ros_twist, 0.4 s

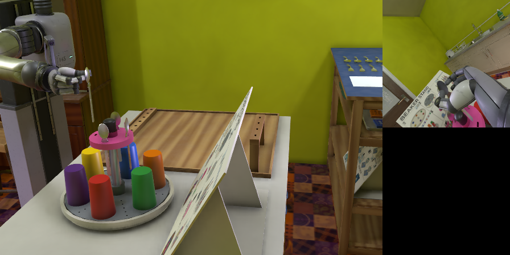R 689 -498 1108, 93 35 3, 35 -93 1, 9, tips 15 23 90, 15 53 92, 5 36 58, -8 35 51. Base. Camera 1329 -1185 1336, -46 81 -37, 88 48 -4

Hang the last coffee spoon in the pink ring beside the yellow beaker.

twist: {linear: {x: -0.001, y: -0.002, z: -0.015}, angular: {x: 0.03, y: -0.05, z: -0.09}}
gripper: {position: 0.008}
thumb: {thumb_x: 0.000, thumb_y: 0.000, thumb_z: 0.000}
index: {index_x: 0.000, index_y: 0.000, index_z: 0.000}
middle: {middle_x: 0.000, middle_y: 0.000, middle_z: 0.000}
ring: {ring_x: 0.000, ring_y: 0.000, ring_z: 0.000}
cmd_vel: {linear: {x: 0.000, y: 0.000}, angular: {z: 0.000}}
